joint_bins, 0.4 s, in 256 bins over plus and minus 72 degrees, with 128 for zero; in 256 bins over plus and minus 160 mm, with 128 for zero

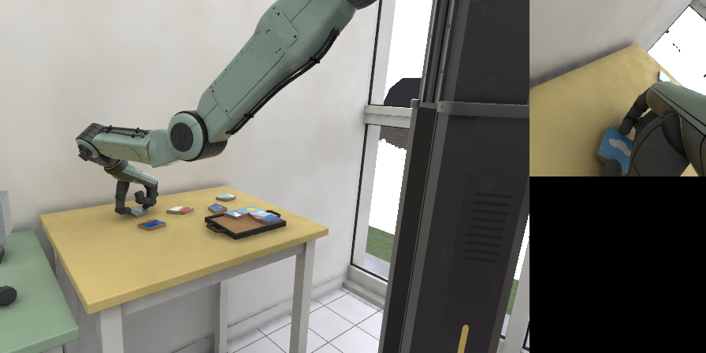R joints 20 40 49 -37 -94 98, 630 -330 766, 0 0 -100, -49 -87 0, 23, tips 22 26 130, 23 84 130, 8 52 83, -13 49 74. Torso joints 616. Camera 94 597 1138, 16 -96 -24, -98 -17 4

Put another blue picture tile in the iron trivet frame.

128 125 139 127 123 122 18 128 128 128 128 128 128 128 128 125 128 129 125 128
